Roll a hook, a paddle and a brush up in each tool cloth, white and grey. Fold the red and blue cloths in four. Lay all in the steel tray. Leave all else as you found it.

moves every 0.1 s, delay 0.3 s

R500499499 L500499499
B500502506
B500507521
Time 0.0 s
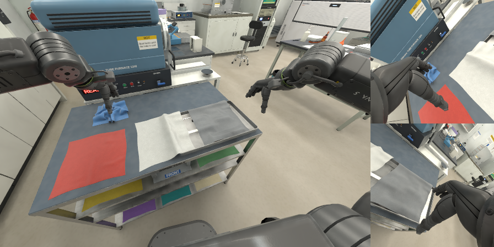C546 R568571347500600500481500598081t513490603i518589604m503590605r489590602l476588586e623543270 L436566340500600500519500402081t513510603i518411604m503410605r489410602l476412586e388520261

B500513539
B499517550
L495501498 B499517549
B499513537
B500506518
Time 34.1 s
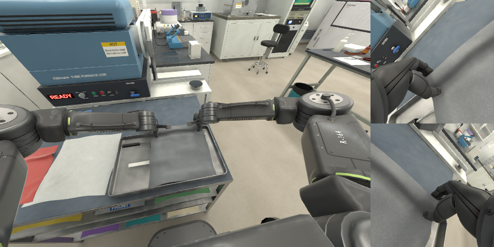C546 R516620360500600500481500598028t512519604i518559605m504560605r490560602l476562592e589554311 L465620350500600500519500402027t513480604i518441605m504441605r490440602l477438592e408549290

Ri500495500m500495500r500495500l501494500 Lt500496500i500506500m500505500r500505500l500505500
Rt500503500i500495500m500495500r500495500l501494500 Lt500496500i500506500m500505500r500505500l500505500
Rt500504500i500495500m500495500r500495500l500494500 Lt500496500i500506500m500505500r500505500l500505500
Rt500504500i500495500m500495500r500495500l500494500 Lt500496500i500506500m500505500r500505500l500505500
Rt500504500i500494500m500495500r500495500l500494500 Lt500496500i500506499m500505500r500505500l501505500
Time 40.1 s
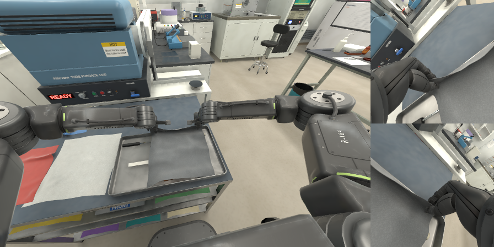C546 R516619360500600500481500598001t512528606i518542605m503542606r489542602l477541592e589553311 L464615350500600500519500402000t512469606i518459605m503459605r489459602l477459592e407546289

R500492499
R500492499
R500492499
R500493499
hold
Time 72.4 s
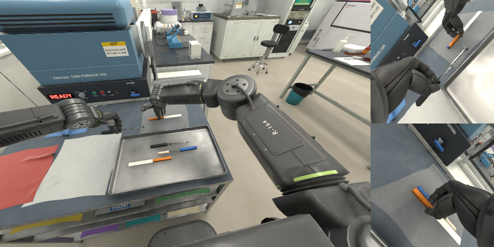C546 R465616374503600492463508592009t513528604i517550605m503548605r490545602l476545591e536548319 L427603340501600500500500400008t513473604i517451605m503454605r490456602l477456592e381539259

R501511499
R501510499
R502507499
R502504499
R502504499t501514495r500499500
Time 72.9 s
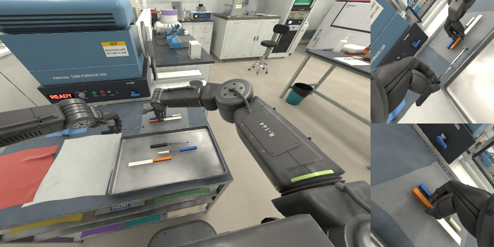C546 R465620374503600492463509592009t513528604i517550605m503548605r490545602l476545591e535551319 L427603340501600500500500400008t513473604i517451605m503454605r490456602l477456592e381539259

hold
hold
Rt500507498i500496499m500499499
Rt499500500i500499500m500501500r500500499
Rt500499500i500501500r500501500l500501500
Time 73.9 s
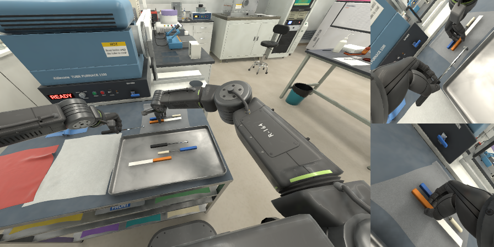C546 R465621374503600493463508593012t513525605i518551605m503547604r490546602l476546591e535552320 L427603340501600500500500400008t513473604i517451605m503454605r490456602l477456592e381539260

Rt500499500m500508503 Lt498485495m501507496r500501500
Rm500509503
Rm500510503
Rm499510504
Rm499510504
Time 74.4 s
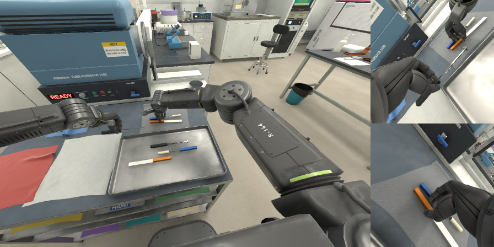C546 R465621374503600493463508593016t513523604i518554605m504548603r490550602l476550591e535552320 L427602340500600500500500400008t513473604i517451605m504454605r490456603l477456592e381539260

hold
Rm500509503
hold
Rm500509503
R502504499502501501500 Lr500503499
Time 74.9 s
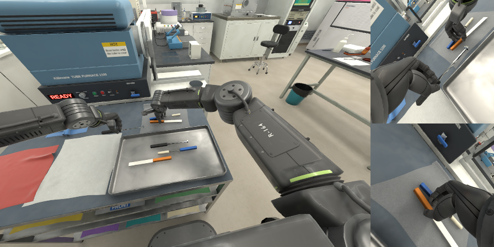C546 R465621374503600493463508593018t513522605i518554605m503551604r490550602l476550591e535552320 L427602341501600500500500400008t513473604i517451605m504454605r489456603l477456592e381540260

R502503499507501502500
R503502498513502504500e512500503
R503501497516502506500
R503500496518502507500e518508504
R502499496519502508500m500502501e518512503 Le500501500
R502497496519502508500m500498499
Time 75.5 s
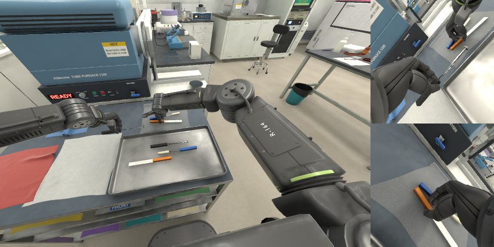C546 R465622374501600501464499593020t513522605i518554605m503556606r490550602l476550591e536551320 L427603340501600500500500400008t513473604i517451605m504454604r489457603l477456592e381540259

R502496496519502508500m500496498r500503500l500502500
R502497498516502507500t500501500m500496498r500505500l500507500
R501498500511501505500i500501500
R501498503
R502499505
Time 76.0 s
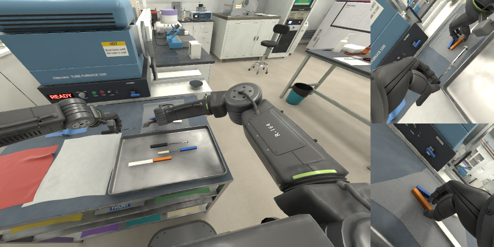C546 R465621374493597523468476591021t513522605i518554605m503557606r490551602l476551591e543554321 L427602340501600500500500400008t513473604i517451605m504454604r489457603l477456592e381539259

R502499505
R502499506
R502499506
R502499506
hold
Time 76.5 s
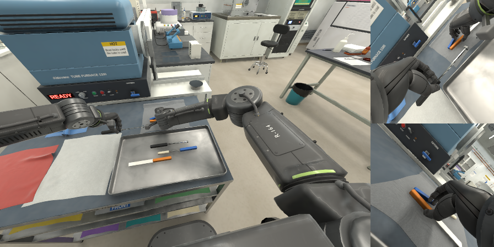C546 R465620375489594532470466589019t513523605i518555605m503555605r490555602l476557591e544556321 L427602340501600500500500400008t513473604i517451605m504454604r489457603l477456592e381539259

R502499503
hold
hold
hold
hold
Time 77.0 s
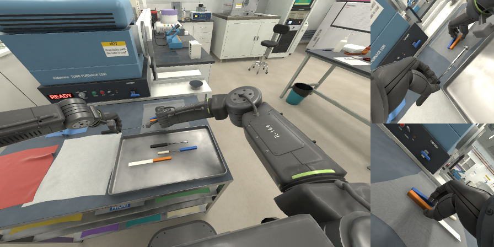C546 R466620377489594532470466589019t513523605i518555605m503555605r490555602l476557591e544556321 L427602340501600500500500400008t513473604i517451605m504454604r489457603l477456592e381539259

hold
hold
R499497499497500499500
R497494499493500498500
R496491499490500497500
R495489499488500496500t499497500i500503500m500503500r500504501l501503500
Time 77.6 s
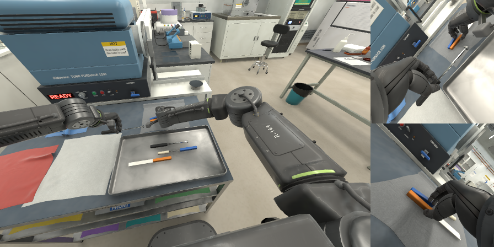C546 R466620377489594532470466589019t513523605i518555605m503555605r490555602l476557591e544556321 L427602340501600500500500400008t513473604i517451605m504454604r489457603l477456592e381539259

R496491499490500497500t499492500i500509500m500509500r500509501l501508500e489489499
R497493499492500497500t500487500i500514500m500514500r500514500l500513500e491492499
R499497499493500498500t500484500i500516500m500516500r500515500l500516500e493496499
R500499500494500498500t500485500i500514500m500514500r500513500l500514499
R500499500494500499500r500509500
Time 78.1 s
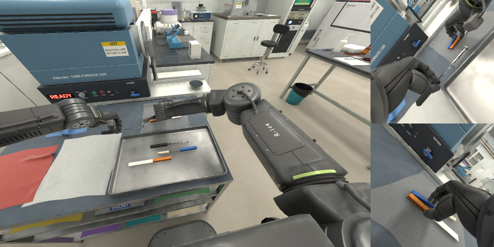C546 R464618377493597521469478592026t513520605i518558605m503559605r490559602l477561591e541553320 L427602340501600500500500400008t513473604i517451605m504454604r489457603l477456592e381539259

R501499500495500499500
R501499500495500498500
R501499500495500498500
R501499500495500498500
R501499500495500498500 Lm499506497r501503499
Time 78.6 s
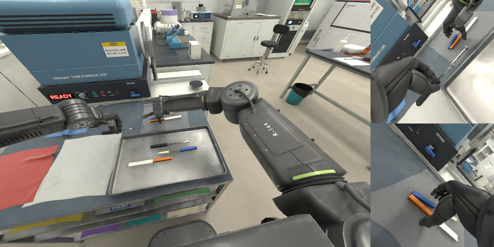C546 R464618377495599513468486594063t512502605i518577605m503577605r490577602l477578591e539552320 L427603340501600500500500400008t513473604i517451605m504454604r489457603l477456592e381539259

R501499500495500498500
R501499500495500498500
R500499500495500499500
R501500500495500499500
R501502500496500499500
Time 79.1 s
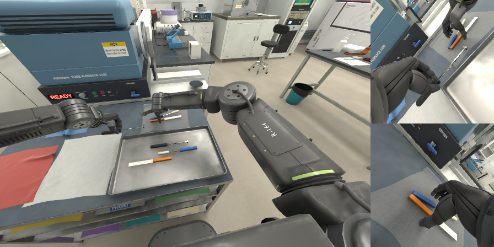C546 R464618377498600506468493594064t512501605i518577605m503577605r490578602l477578591e538552320 L427603340501600500500500400008t513473604i517451605m503454604r489457603l477456592e381539259

R502505500
R501507500
R501508499
R501509499
R501508499
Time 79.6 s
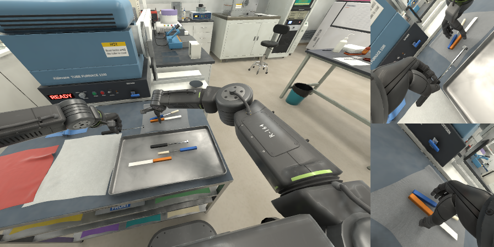C546 R464619377500600500468500595064t512501605i518577605m503577605r490578602l477578591e536554319 L427603340501600500500500400008t513473604i517451605m503454604r489457603l477456592e381539259

R501506499
R501503499
hold
Lt497485495m501505498
hold
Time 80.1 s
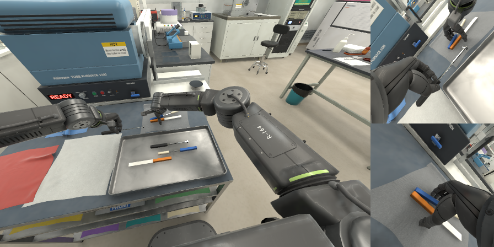C546 R464622377500600500468500595064t512501605i518577605m503577605r490578602l477578591e535556319 L427603340501600500500500400008t513473604i517451605m503454604r489457603l477456592e381539259

hold
Rt500505500i500494500m500494500r500495500l500494501
Rt500510500i500488500m500489500r500489500l500489501
Rt500511500i500487500m500488500r500488500l500488500
Rt500510500i500488500m500488500r500488500l500492499
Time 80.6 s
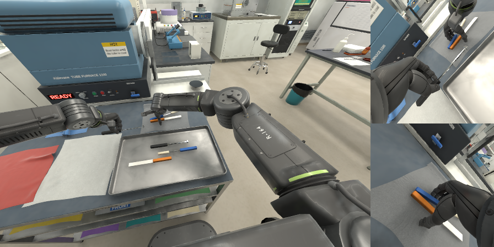C546 R464622377500600500468500595064t512501605i518577605m503577605r490578602l477578591e535556319 L427603340501600500500500400008t513473604i517451605m503454605r489457603l477456592e381539259

Rt500510500i500490500m500489500r500489500l499492499
Rt500510500i500495500m500495500r500495500l500495500
Rt500503500i500497500m500496500r500496500
Rt500504500l500499500
Rt500504499i500497500
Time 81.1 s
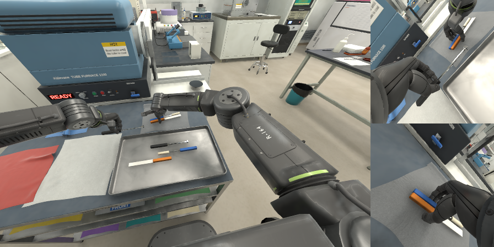C546 R464622377500600500468500595033t513515605i518560605m503561605r490561602l477562592e535556319 L427603340501600500500500400008t513473604i517451605m503454605r489457603l477456592e381539259

Rt500507498i500496499m500498499r500494500l500495500
Rt500502500i500499500m500499500r500499500l500499500
Rt500502500l500501500
Rr500502499
Rt500503500r500501499
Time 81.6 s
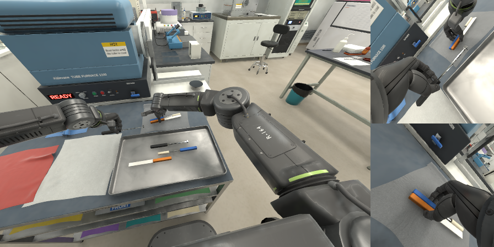C546 R464622377500600500468500595024t513520605i518557605m503557605r490558603l477559592e535556319 L427603340501600500500500400008t513473604i517451605m503454605r489457603l477456592e381539259

hold
Rt500504499
hold
hold
R501499499500503500500t499504499m500498499r500499500
R501499499500506500500e493497498
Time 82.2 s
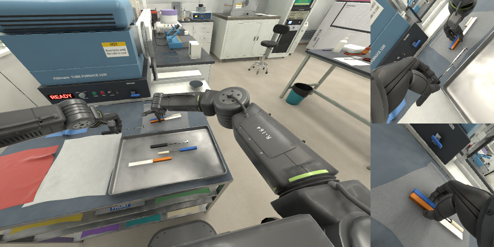C546 R464622378500600500468500595024t513520605i518557606m503557606r489558602l477559592e535556319 L427603340501600500500500400008t513473604i517451605m503454605r489457603l477456592e381539259

R502499500500508500500t499505499i500498499
R502498500500510500500
R502498500500510500500t500505499
R501498500500509500500
R501499500500507500500
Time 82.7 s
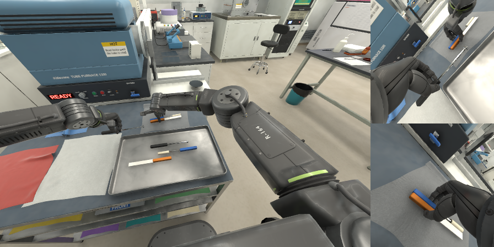C546 R464622378500600500473500596024t512521605i518557605m503557605r489557602l477559592e534555319 L427603340501600500500500400008t513473604i517451605m503454605r489457603l477456592e381539259

Rm501498499
Rt500506499i500498500r500499501
hold
hold
Ri500497500
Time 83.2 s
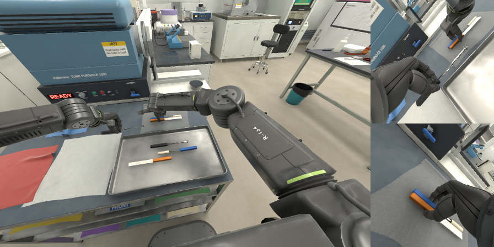C546 R464622378500600500483500598024t512521605i518557605m504557605r489557602l477559592e531555318 L427602340501600500500500400008t513473604i517451605m503454605r489457603l477456592e381539259

Rt500500499i500503500m500503500r500505499l500505500
Rt500499499
Ri499504499m499504499r500505499
Rt500498500i500502500m499502500r500502500
Rt500497501
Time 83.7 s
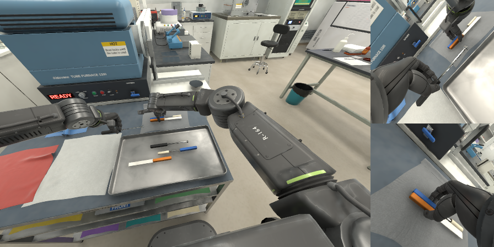C546 R464622378500600500483500599024t512521604i518558606m504558605r489558603l477560592e531555318 L427602340501600500500500400008t513473604i517451605m503454605r489457603l477456592e381539259

Rt500497501r500499500
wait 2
R502492499
R502485499
R502478499
R504476498t500499500i500501500m500501500r500501500l500501500 L502499500
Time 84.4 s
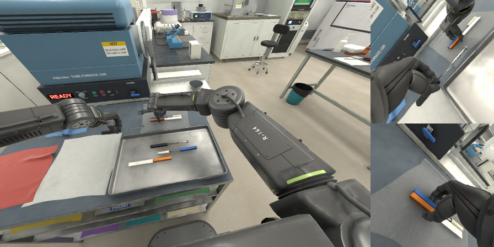C546 R464622378500600500483500599032t512517605i518562606m503562605r489562602l477564592e531555318 L427602340501600500500500400008t513473604i517451605m503454605r489457603l477456592e381539259

R518479497 L508501507
R535484496499500500500t500498500l500501500 L515502515
R550489495498499500500r500501500l500501500e550483507 L520503521
R558491494497499500500i500501500m500501500r500501500l500501500e555483505 L524504525
R560492493497499499500l500501500e555485502 L524504525
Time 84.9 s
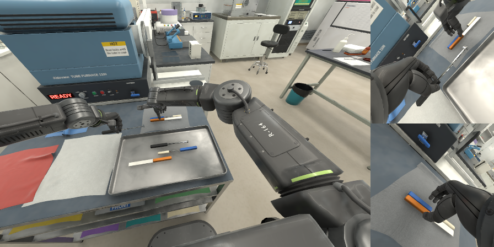C546 R466615378500600500483500599033t512517605i518562606m503563605r489563602l477564592e534551319 L428603341501600500500500400008t513473604i517451605m503454605r489457603l477456592e382539260

R560492492497500499500t501499500i500501500m500501500r500501500l500501500e554487499 L524504525
R560492493496500499500i500501500r500501500l500501500e555489495 L523504525i500505499m500506497r501504498
R560492493t500498500i500502500m500501500r500502500l500502500e553491493 L524505526
R560492493496499499500i500501500e552492490 L524505526
R560492493i500501500m500502500e550493488 L524504526
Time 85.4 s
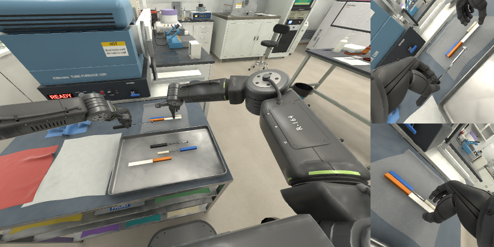C546 R487612376501600497482503598036t512515605i518564606m503564605r489564602l477566592e554545321 L436605350500600499500499400008t513473604i517451605m503454605r489457603l477456592e388539270

R560492493497499499500t500499500i500501500e550495485 L524504525i500507498
R557493493497499500500e546496484 L522504524
R542495495 L517503517
R525497497 L510502510
hold
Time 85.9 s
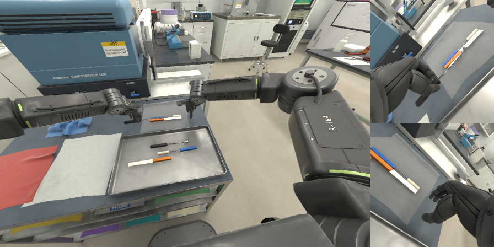C546 R509609373501600494482507598039t512513605i518565606m503566605r489566602l477567592e574541317 L444607361500600499500499400008t513473604i517451606m503454605r490457603l477456592e397540280

hold
L499499499501500500500
L500499499
hold
hold
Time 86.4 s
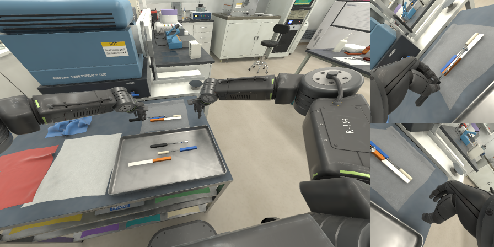C546 R517608373501600492481508598040t512513605i518566606m503566605r489566602l477567592e583540313 L448607364500600499500499400008t513473604i518451606m503454605r490457603l477456592e402541284

L509502506500501500500
L518505512
L527508518
L531509521500501500500
L532509522e535510522
L532509522e537510521
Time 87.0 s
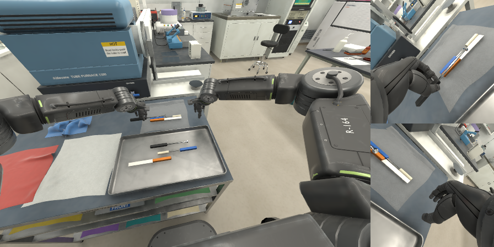C546 R517608373501600492481508598040t512513605i518566606m503566605r489566602l477567592e583540313 L449608366500600500499500400008t513473604i518451606m503454605r490457603l477456592e403542286

L531509522501501500500
L530509520
L522507514
L514503508
hold
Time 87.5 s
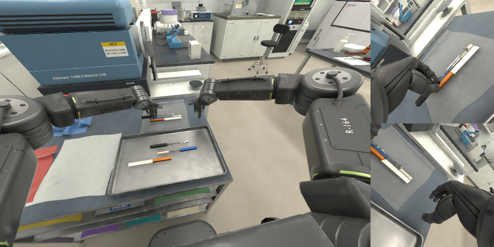C546 R517608373501600492481508598040t512513605i518566606m503566605r489566602l477567592e583540313 L461612374500600499498499400008t513473604i518451606m503454605r490457603l477456592e416546293

L502499500
hold
hold
hold
hold
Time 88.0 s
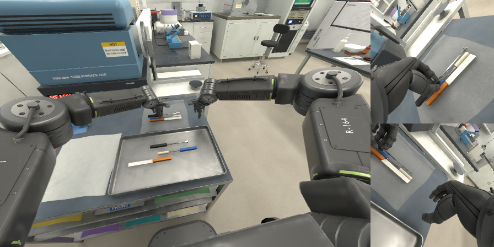C546 R517608373501600492481508598040t512513605i518566606m503566605r489566602l477567592e583540313 L467614378500600500498500400008t513473604i518451606m503454605r490457603l477456592e422549296

L498499499
hold
hold
Lt498486495r500502499
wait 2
L501502499
L502504499
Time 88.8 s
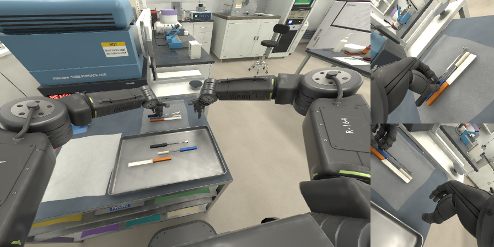C546 R517608373501600492481508598040t512513605i518566606m503566605r489566602l477567592e583540313 L466614378500600500498500400008t513473604i518451606m503454605r490457603l477456592e422549296

L503506499
L503507499500501500500
L502507499
L502508499
L501507499
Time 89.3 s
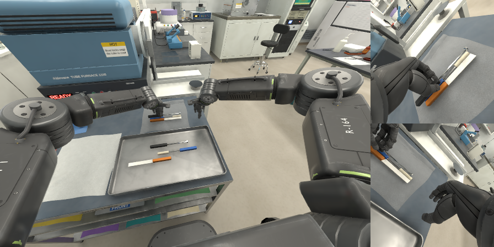C546 R517608373501600492481508598040t512513605i518566606m503566605r489566602l477567592e583540313 L467615379500600500498500400008t513473604i518451606m503454605r489457603l477456592e422549297

L501506499
L501504499
L500503499
L500502499
hold
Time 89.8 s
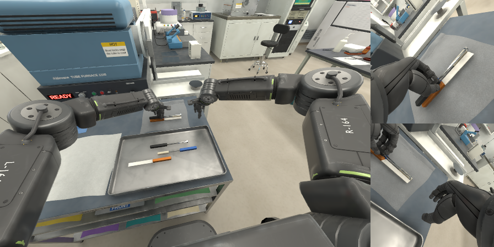C546 R517608373501600492481508598040t512513605i518566606m503566605r489566602l477567592e583540313 L468618379500600500497500400008t513473604i518451606m503454605r489457603l477456592e423551297

hold
hold
Lt498489497i500505498m501504498
Lt499496499i500502499m500501499r500501500
Lt500501500i500499500m500499500r500499500l500499500
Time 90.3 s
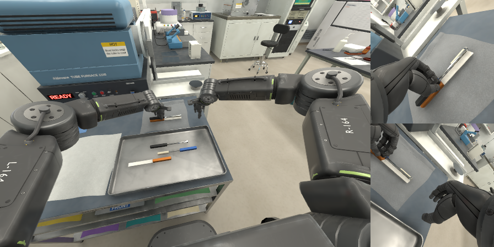C546 R517608373501600492481508598040t512513605i518566606m503566605r489566602l477567592e583540313 L468619379500600500497500400008t513473604i518451606m503454605r489457603l477456592e424552297

Lt500501500i500498500m500499500r500498500l500498500
Lt500501500i500498500m500498500r500498500l500497500
Lt500502500i500497500m500497500r500497500l500497500
Lt500505500i500493500m500493500r500493500l500493500
Lt500507500i500491500m500489500r501489499l500489500
